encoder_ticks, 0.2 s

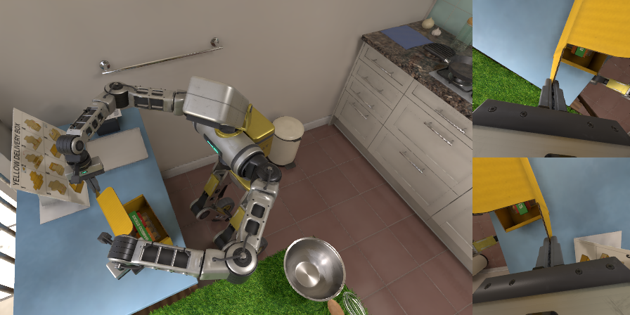R joints 103 38 -94 82 105 -85 -37, 523 -168 184, 6 19 -98, 99 -16 3, 2. L joints 98 38 -87 82 101 -89 -36, 523 165 183, 6 -19 -98, -99 -15 -3, 2. Torso joints 350. Base. Camera 438 531 1057, -38 -46 -80, -80 61 3
3221,2483,978,2980,3242,1075,1624,2,3167,2481,1059,2981,3194,1039,1633,2,350,0,0,2048

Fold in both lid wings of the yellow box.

3256,2527,945,3121,3203,1134,1950,0,3199,2526,1024,3121,3160,1092,1962,0,349,0,0,2048
